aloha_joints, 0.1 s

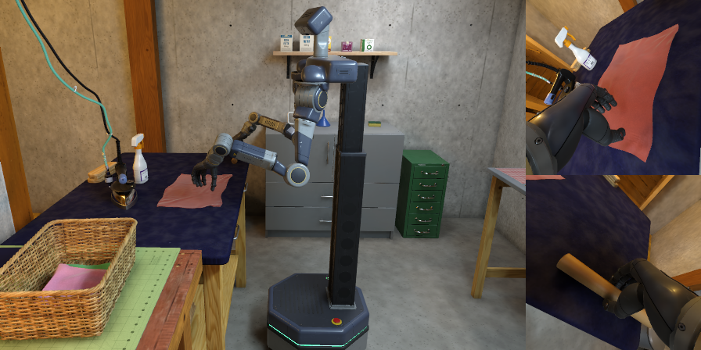R joints 85 23 -53 87 39 -70 -35, 441 -442 879, 0 0 -100, 100 4 0, 26, tips 16 23 124, 21 65 126, 4 65 125, -13 64 122, -28 61 109. L joints 52 24 -46 94 47 -80 -44, 494 209 933, 5 -5 -100, -71 70 -7, 47, tips 15 -16 124, 22 -78 125, 3 -78 125, -13 -78 122, -27 -81 109. Torso joints 673. Base. Camera 214 1794 1511, 3 -95 -32, -100 -3 0
[0.905, 0.416, -0.801, 1.634, 0.819, -1.400, -0.777, 0.49, 0.015, -0.016, 0.124, 0.022, -0.078, 0.125, 0.003, -0.078, 0.125, -0.013, -0.078, 0.122, -0.027, -0.081, 0.109, 1.485, 0.396, -0.917, 1.520, 0.681, -1.215, -0.614, 0.28, 0.016, 0.023, 0.124, 0.021, 0.065, 0.126, 0.004, 0.065, 0.125, -0.013, 0.064, 0.122, -0.028, 0.061, 0.109, 0.673, 0.000, 0.000, 0.000]

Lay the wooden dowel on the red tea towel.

[0.905, 0.418, -0.800, 1.637, 0.820, -1.403, -0.773, 0.49, 0.015, -0.016, 0.124, 0.021, -0.077, 0.125, 0.004, -0.078, 0.125, -0.013, -0.078, 0.122, -0.027, -0.080, 0.109, 1.484, 0.399, -0.915, 1.527, 0.681, -1.223, -0.609, 0.12, 0.017, 0.045, 0.119, 0.021, 0.053, 0.122, 0.004, 0.058, 0.123, -0.013, 0.061, 0.121, -0.028, 0.062, 0.109, 0.673, 0.000, 0.000, 0.000]
